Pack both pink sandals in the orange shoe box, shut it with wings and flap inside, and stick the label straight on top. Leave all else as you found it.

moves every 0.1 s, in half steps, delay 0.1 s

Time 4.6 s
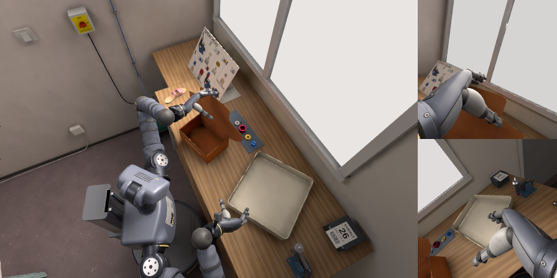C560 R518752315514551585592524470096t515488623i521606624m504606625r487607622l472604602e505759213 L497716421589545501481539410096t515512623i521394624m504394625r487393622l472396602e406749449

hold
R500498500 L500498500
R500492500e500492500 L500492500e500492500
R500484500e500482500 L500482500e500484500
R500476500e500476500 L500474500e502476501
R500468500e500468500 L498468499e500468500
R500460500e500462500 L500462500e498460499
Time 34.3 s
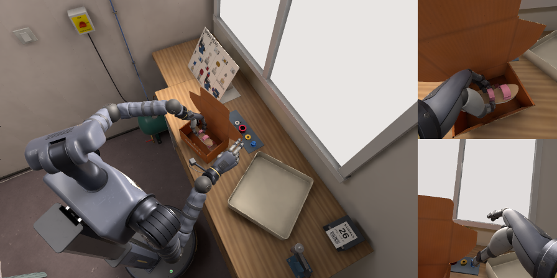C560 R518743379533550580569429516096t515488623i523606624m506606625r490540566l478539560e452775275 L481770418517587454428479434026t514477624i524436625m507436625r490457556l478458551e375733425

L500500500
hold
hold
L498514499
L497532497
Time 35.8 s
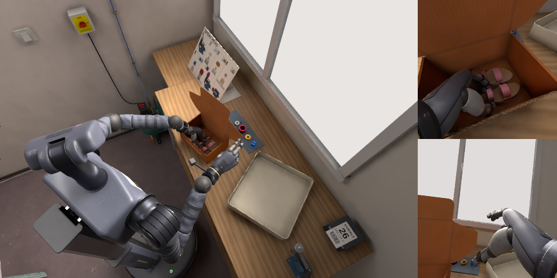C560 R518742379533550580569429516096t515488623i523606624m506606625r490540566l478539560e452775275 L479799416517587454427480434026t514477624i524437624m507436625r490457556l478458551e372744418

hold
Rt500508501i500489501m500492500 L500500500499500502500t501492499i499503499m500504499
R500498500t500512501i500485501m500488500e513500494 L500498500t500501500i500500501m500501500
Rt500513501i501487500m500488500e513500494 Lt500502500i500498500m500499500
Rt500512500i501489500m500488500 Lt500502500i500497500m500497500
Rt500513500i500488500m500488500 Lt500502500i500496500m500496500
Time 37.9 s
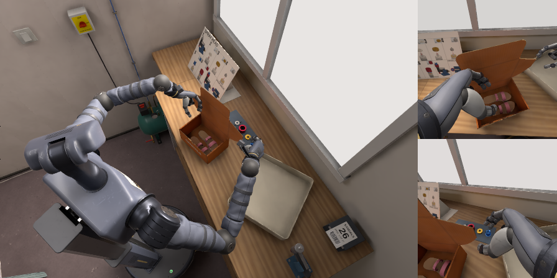C560 R539753391464572559584497555047t515516624i524577625m506578625r490540566l479539559e508756283 L473732430526585454429484431047t515484624i524423625m506421625r490460566l478461559e368717432

L472394548499496489500
R500500500499500502500 L470408560497496489500e480460510
L469438574498494487500
L468472584499494485500
L471518587496494486500
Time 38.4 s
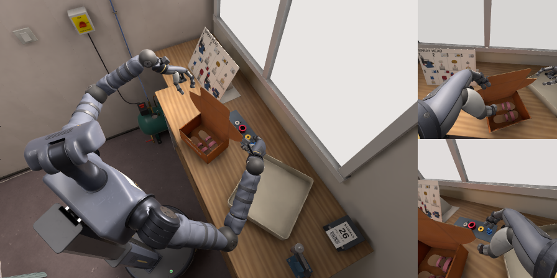C560 R540753391461572558583501556047t515516624i524577625m506578625r490540566l479539559e509755284 L466711448538580454431492428047t515484624i524423625m506421625r490460566l478461559e362710434

L476554587496492486500
L480580580498494487500
L485596573499494489500
L487606565501494492500
L489606560501496492500
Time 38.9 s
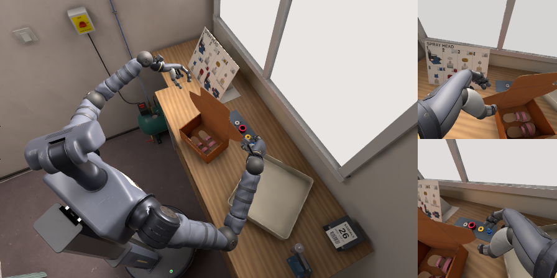C560 R540753391461572558583500556047t515516624i524577625m506578625r490540566l479539559e509755284 L461733470549575455434497425047t515484624i524423625m506421625r490460566l478461559e358721431

L491596552500496494500
L493582542500496494500
L494558530
L496536518501498498500
L499516508
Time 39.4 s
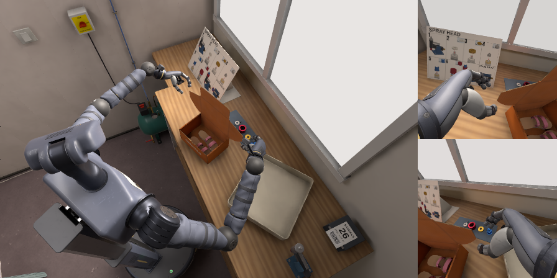C560 R540753391461572558583500556047t515516624i524577625m506578625r490540566l479539559e509755284 L460752480553572455436500423047t515484624i524423625m506421625r490460566l478461559e361728428

hold
hold
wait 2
R496500505t500509500i500492500m500491500 L504498493t500492500i500508500m500508500e497494503
R490500511t500512500i500488500m500488500 L511498487t500488500i500511500m500511500
R482500523t500512500i500488500m500488500 L520498479t500489500i500511500m500511500
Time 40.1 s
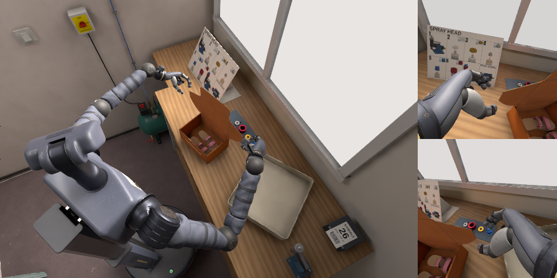C560 R539753392461572558583500556038t515520625i524573626m506573626r490540566l479539559e508755285 L460753479553572456436500423039t515480624i524427625m506426625r490460566l478461559e361728428

R475500532t500505499i499497499m500497499 L526500471t500499500i500501500m500501500
R472500533t502519494i499491497m500491496r500500498l500500498 L530500468t500494498i500503499m500503499r500500499l501500499
R471500530t500502499i500498499m500498499r500500501l500500501 L530500468t500499500i500501500m500501500r500500501l501500500
R478500522t501512496i499492498m500493498r500500499l500500499 L521500475t500495499i500503500m500503500r500500499
R485498514t502518492i498489497m500490496r500500497l500500498 L514500483t501491498i499505499m500505499r500500497l500500498
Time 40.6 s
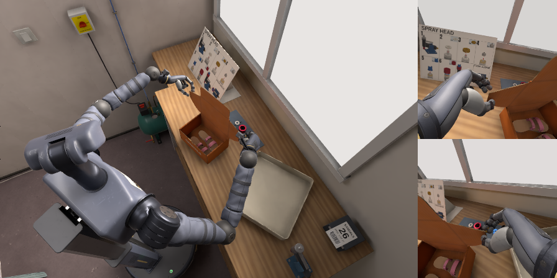C560 R532753400461572558583500556011t516536622i523561624m506562623r490540566l479539559e506757292 L468753472553572456436500423022t515471624i524435625m506433625r490460566l479461559e362730427

R494498506t500497501i500503501m500501501r500501500l500500501 L507500492t500501500i500499500m500499500r500500501l500500501
Rt499486505i502508503m500506503r500500502 Lt500497500i500502500m500502500r500500501l500501500
Rt498483506i502509503m500508504r500500502 Lt499504502i500499501m500500501l500500502
Rt499492502i501503501m500503501 Lt500498500i500501500m500502500l501500500
Rt500504500i500496500m500496500 Lt500500501i500502501m500502501l500500501
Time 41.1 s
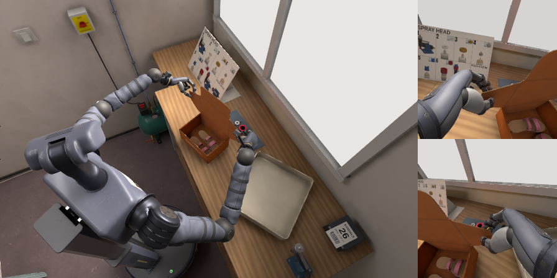C560 R531753402461572558583500556021t515529625i524565626m506565626r490540566l478539560e506757292 L469753470553572456436500423017t515468624i523437625m506436625r490460566l479461559e362730427

R500500500t500509500i500494500m500494500 Lt500497500i500504500m500504500
Rt500506500i500495500m500495500 Li500505500m500504500
Rt500505500i500494500m500495500 Lt500496500i500506500m500505500
Rt500505500i500494500m500495500 Li500505500m500504500
Rt500505500i500494500m500495500 Lt500497500i500506500m500505500
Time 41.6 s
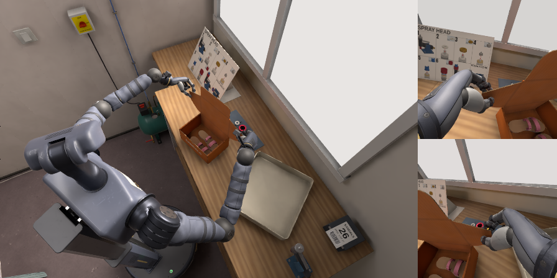C560 R531753402461572558583500556006t515537625i524557626m506557626r490540566l478539560e506757293 L469753470553572456436500423007t515465624i524443626m506442625r490460566l479461560e362730427

Rt500505500i500494500m500494500 Lt499496500i500506500m500505500
Rt500504498i499498499m500498499 Lm500505500
Rt501512495i498495497m500495497r500500498l501500498 Lt500496500m500504500
Rt502519492i497492496m499492495r500500497 Lt501494498i499504498m500503498l500500499
Rt503520491i498492495m499492495r500500497l501500497 Lt502486495i498507497m499505497r500500497l501500497
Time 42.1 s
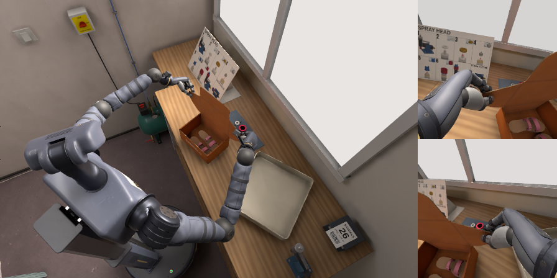C560 R531753402461572558583500556000t515540624i523552626m507554625r490540565l479539559e506757293 L469753470553572456436500423000t515462625i524449626m507447626r490460566l478461560e362730427

Rt503520492i498491496m499491495r500500497 Lt502480492i497510496m499508495
Rr500500497l501500497 Lr500500497l501499497
Rt502518493m499490495r500500497 Lt502481492i497511496m499509495r500500497l501500497
Rr500500497l500500498 Ll500500498
Rr500500497l500500498 Lr500500497l500500498
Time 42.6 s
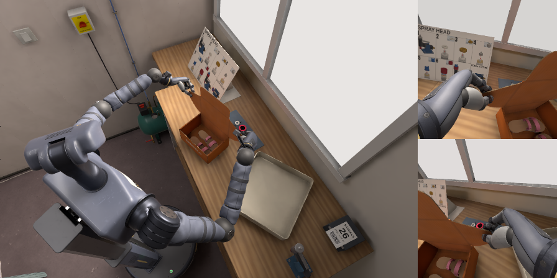C560 R531753402461572558583500556000t515541624i524552625m506554625r490540560l480539555e506757293 L469753470553572456436500423000t515460624i523449626m506447625r490460561l479461555e362730427

hold
Rr500501498l500501498 L498500499500498500500r500499497l500499498
R499500497502506501500 L496500499498492499500
R496500494503516503500 L495500496497482497500
R490500492504532506500r499501499l500501499 L492502493495468496500r500499498l500499498
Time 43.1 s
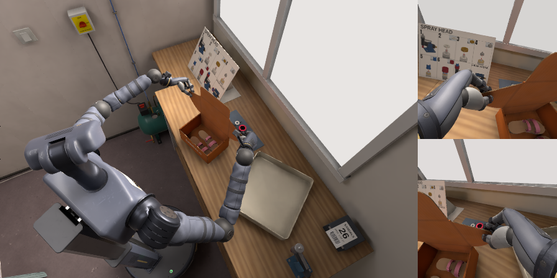C560 R531753401464571561586501551000t515541624i524552625m506554625r491541557l479540552e504758292 L468753470557571458441500419000t515460624i523450626m506447625r490459558l479460553e360731427

R487502489506544506500 L487502487494456494500
R481502487508550507500 L485504482492450493500
R479502487510552508500r500502499l500501500 L486504479490448492500i498510496r499498499
R473502487510554508500 L486504472490446491500
R468502487508554509500e443522521 L486504466490446491500
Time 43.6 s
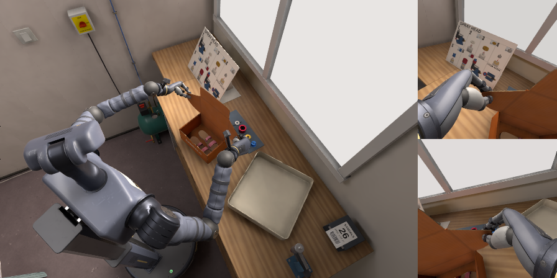C560 R526753399492563577600504507000t513541624i523551625m506555626r490543556l478542551e485769297 L465753466575564485483496401000t513460624i523451625m506446625r490457556l478459551e351738421

R463502490508554509500e479506514 L487504462490446491500t504481492i498508496m499511494
R460502493510554509500t505519493i498493497m499487494e493498521 L492502460490444491500
R456502498510552509500e490496537 L498502455490446491500
R453502503508550507500e472498552 L502502450490448491500
R446502512506542506500e453500558 L506502443492456493500
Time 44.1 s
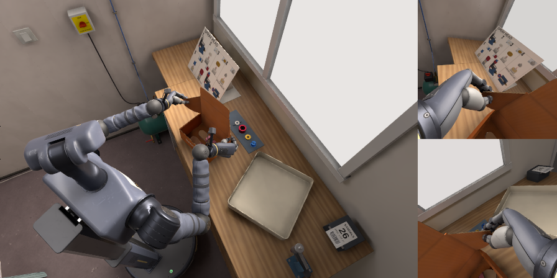C560 R516753397527557577590513459000t512541624i523550625m505556626r490543556l478542551e479769305 L463753456580557519532487406000t513460624i524451625m505446625r490457556l478459551e359753410

R439502520506532506500e446498556 L514502437494466494500
R439504526506518502500e455498542 L521504437496480494500t506481493
R445508526503506499500e479496527 L523506442499492496500
R460508519503502499500t506520492m501491496e500494513 L519508456i497510496m500508497
R475506513503500497500e507496504 L512508470501500498500
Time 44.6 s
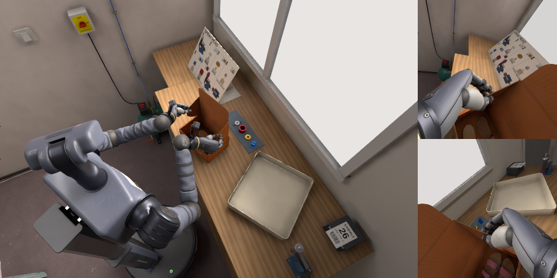C560 R502754402539555574582517445000t515540625i523553626m505553625r490543556l478542551e471768314 L466754442577555532548484414000t515461624i524448626m505448624r490457556l478459551e369759402

R487504508e506498500 L508506482501502498500
R494502504t502520492i498489496 Lt502480492i496513495
hold
hold
R494508498503496499500 L501508490501504498500
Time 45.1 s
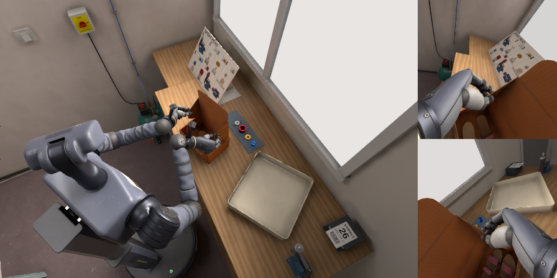C560 R501755403540554574582516444000t516540625i525554626m506554625r490543556l478542551e471768315 L467755440577554534548484414000t516461624i523447626m505448624r490457556l478459551e370760401

R490516492505494497500 L496516486502502494500
R485530487508494494500 L488530479505502491500
R483542482511494491500 L481542475508502490500
R482550479510494489500 L478552476510504489500e443514475
R485554480510498489500 L479556480510506489500e440510478
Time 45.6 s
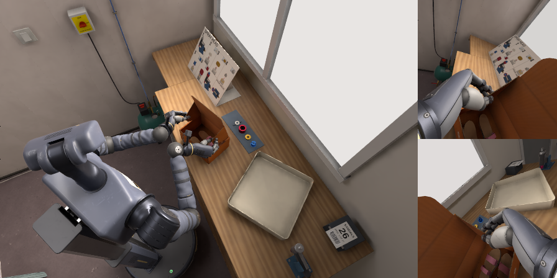C560 R497762398543544579584513447000t515540624i525553626m506554625r490543556l478542551e470772303 L462761436581543539548487413000t514461624i524448626m506448625r490457556l478459551e360764395

R488556486506506487500 L479558487506508489500e442506479
R490550491502512486500 L484556492503510490500e446500484
R494538494499512489500 L489544494500512494500
R499526497497510495500 L495532496499510497500
R502516501t504521491i497491496
